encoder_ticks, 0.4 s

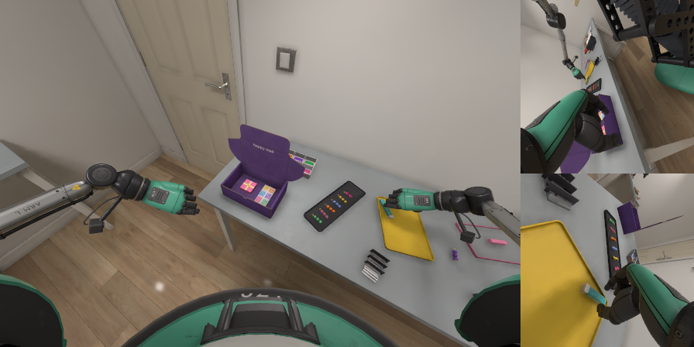R joints 14 58 -19 52 115 -65 -136, 433 -516 46, 46 -6 -89, 13 99 0, 17, tips 15 24 124, 15 68 125, 6 44 74, -10 41 66, -21 39 59. L joints 3 75 -23 117 -73 53 77, 357 222 167, 40 -16 -90, 34 94 -2, 26, tips 15 -18 125, 15 -76 125, 6 -43 74, -10 -40 66, -21 -39 60. Torso joints 384. Base. Head 0 48. Camera 86 0 639, 66 0 -76, 0 -100 0
2209,2702,1835,2642,3353,1306,500,17,15,24,124,15,68,125,6,44,74,-10,41,66,-21,39,59,2083,2898,1782,3385,1215,2653,2928,26,15,-18,125,15,-76,125,6,-43,74,-10,-40,66,-21,-39,60,384,0,0,2048,2048,2595

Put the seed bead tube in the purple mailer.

2241,2668,1825,2578,3337,1297,462,14,15,26,124,15,67,125,6,44,74,-10,41,66,-21,39,59,2083,2898,1782,3385,1216,2652,2928,27,15,-18,125,15,-76,125,6,-43,75,-10,-40,66,-21,-39,60,384,0,0,2048,2048,2594
